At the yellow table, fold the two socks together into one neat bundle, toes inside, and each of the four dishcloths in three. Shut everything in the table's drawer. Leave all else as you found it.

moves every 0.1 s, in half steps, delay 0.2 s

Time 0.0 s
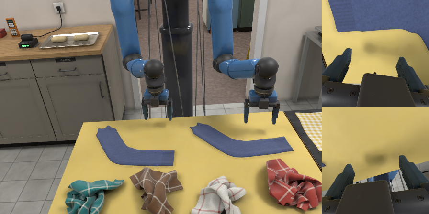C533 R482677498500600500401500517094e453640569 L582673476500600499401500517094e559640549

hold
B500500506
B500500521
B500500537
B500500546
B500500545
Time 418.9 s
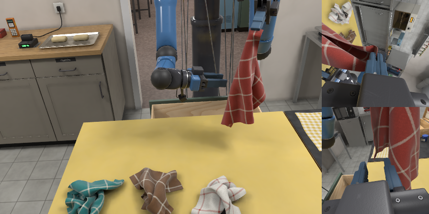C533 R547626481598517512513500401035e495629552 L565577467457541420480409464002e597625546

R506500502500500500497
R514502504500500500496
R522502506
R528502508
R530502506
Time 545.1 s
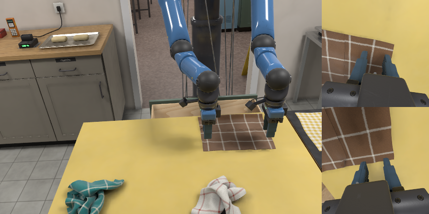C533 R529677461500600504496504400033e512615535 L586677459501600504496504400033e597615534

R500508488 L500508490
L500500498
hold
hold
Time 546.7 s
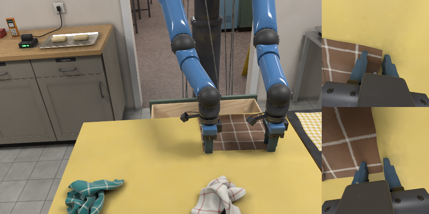C533 R529686456500600503496503400033e513609530 L586686453500600504496504400033e597609528

R500500500500500500497 L500502500500500500497
hold
hold
R500500500500500500493 L500502500500500500493
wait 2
R500500500500500500495 L500502502500500500495
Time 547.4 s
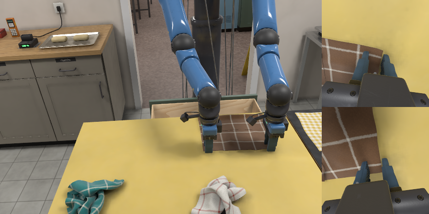C533 R529686456500600503496503400026e513609530 L586686453500600504496504400026e597609528

hold
hold
hold
R500500500500500500496 L500502500500500500496
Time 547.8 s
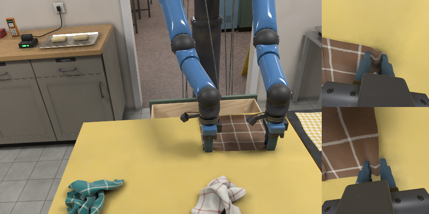C533 R529686456500600503496503400022e513609530 L586686453500600504496504400021e597610528

hold
hold
R500500498500500500497 L500502500500500500497
L500502500500500500497
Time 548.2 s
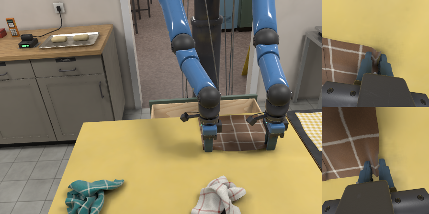C533 R529686456500600503496504400018e513609530 L586686453500600504496504400017e597609528

R500500500
hold
hold
R500500500500500500496 L500502500500500500495
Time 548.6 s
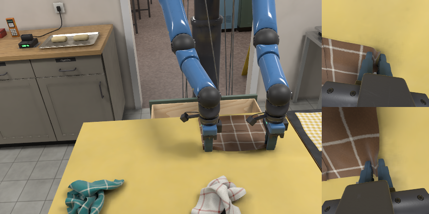C533 R529686456500600503496504400015e513609530 L586686453501600504496504400015e597609528

hold
hold
hold
hold
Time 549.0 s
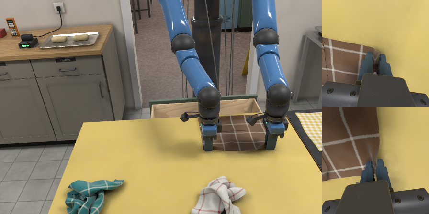C533 R529686456500600503496503400011e513609530 L586686453501600504496504400011e597609528

hold
R500500500500500500497 L500502500500500500497
L500500500
R500498500
R500496500500500500497 L500498500
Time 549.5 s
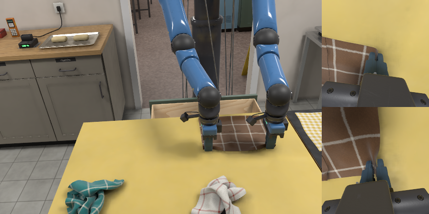C533 R529686456500600503496503400007e513610530 L586686453501600504496504400003e597609528

R500496500 L500496500500500500495
R500496500 L500496500
hold
L500498500
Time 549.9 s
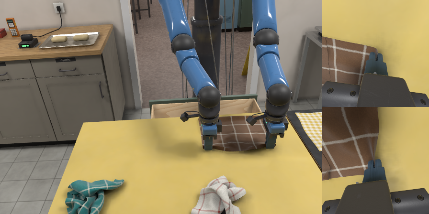C533 R529686456500600504496504400003e513610531 L586686453501600504496504400002e597609528

R500498500500500500490
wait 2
R500494506498500500500 L500492506498500500500
R500486512496500500500 L500484512496500500500
R502478520494500500500 L500478520494500500500
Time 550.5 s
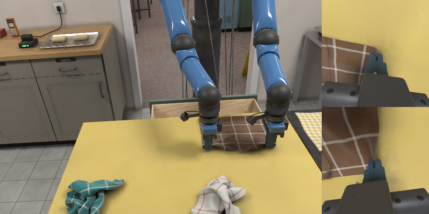C533 R529685456500600503496503400003e512611532 L586685454501600503496503400002e597611530

R502472526492500500500 L500472526492500500500
R500470528490500502500 L500472528490500500500
R500472528490500502500 L502472528488500500500
R500474528488500500500 L502474528488500500500
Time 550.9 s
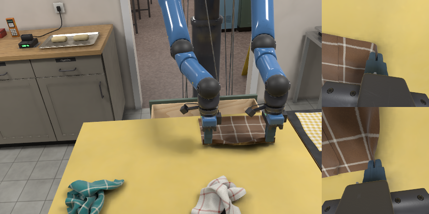C533 R530679461500600497496497400003e511620541 L586679459500600497496497400002e598621540

R500474528488500500500 L500476528488500500500
R502472528486500500500 L500474528486500500500
R502470528484500500500 L500470528486500502500
R500472530484500500500 L500470528484500502500
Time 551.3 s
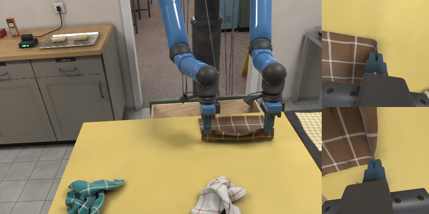C533 R530674467500599488496488401003e510626549 L587674464500599488496488401002e599627548

R500472530482500502500 L500472530482500500500
R502476530480500502500 L500478532480500500500
R502484530478500500500 L502484530478500500500
R500494530478500500500 L502494530478500500500
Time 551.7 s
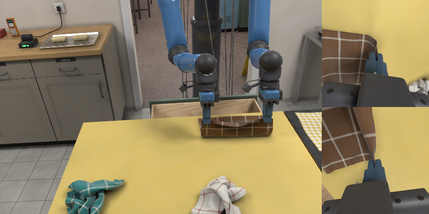C533 R530667473499597475496475403003e509632560 L587668471499597475496475403002e600633559

R500504532478500500500 L502504532478500500500
R500514532476500502500 L500514532476500500500
R502520532474500502500 L500520532474500502500
R502524532474500500500 L502524532474500502500
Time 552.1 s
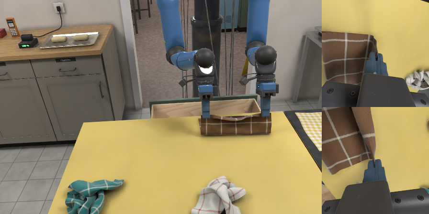C533 R530668481498590457496457410003e505639578 L587668478499590457496457410002e602639578

R500526532474500500500 L502526532474500500500
R500524532476500500500 L500526532476500500500
R502522532478500500500 L500524530476500500500
R502524530478500500500 L500524530478500500500
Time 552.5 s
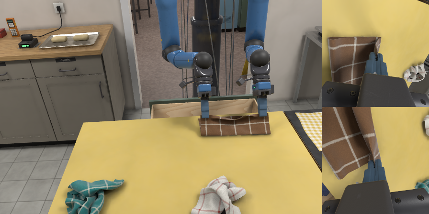C533 R531673488498580440497440420003e500641595 L588673486498580441497441420002e606641597

R502524530478500500500 L502522530480500500500
R500524530480500500500 L502522530480502502500
R500522528482500502500 L500522530482502502500
R500518522486500502500 L500520524486500500500
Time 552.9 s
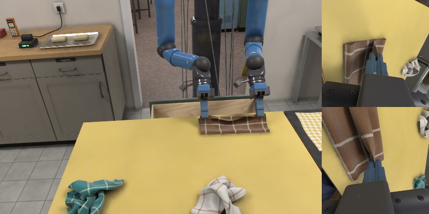C533 R531678495497570428497428430003e494641607 L588678492497570429497429430002e610640611

R500514516492500500500 L500514514490500500500
L500508508
L500502502
hold
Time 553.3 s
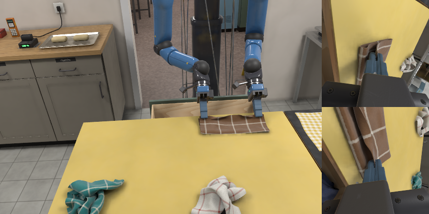C533 R531681499497565424497424436003e490640611 L588681496497564424497423436002e612639617

hold
R500504500 L500504500
R500510502498500500500 L500508500
R500512502 L500510502
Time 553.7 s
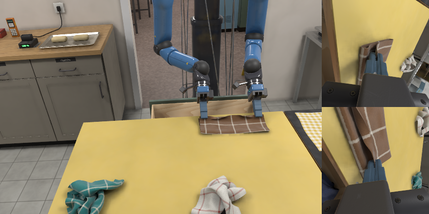C533 R531682498497565424497424435003e490640611 L588682496497564424497424436002e612639617

R500510502 L502508502
R500506500 L502506502
hold
R500500500 L500502500
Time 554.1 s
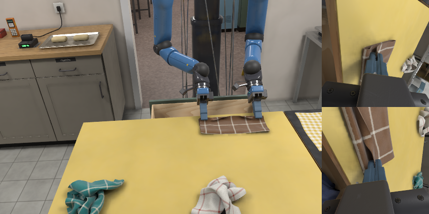C533 R531684499497564423497423436003e490640611 L588683496497564423497423436002e612639617

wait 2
R500500504 L500502506
R502500508 L502502510500498500500
R502500512500498500500 L502502516
R502500516 L502502520
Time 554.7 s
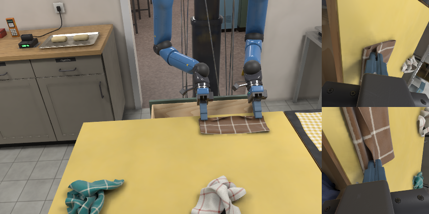C533 R531684499497564423497423436003e490640612 L588684497497564423497423436002e613639618

R502500518 L504502520
R504500516 L504502520500498500500
R504500516500498500500 L502502520
R502500516 L502502520
